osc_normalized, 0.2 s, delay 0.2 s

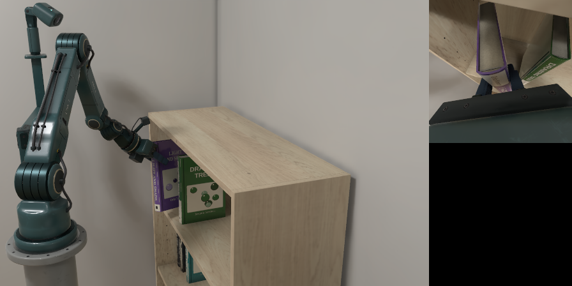R 375 398 927, 74 22 -63, 42 -89 19, 32. Camera 25 -1016 1438, 34 89 -30, 93 -36 0

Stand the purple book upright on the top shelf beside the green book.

[0.153, 0.044, -0.057, 0.078, -0.025, -0.190, 1.00]
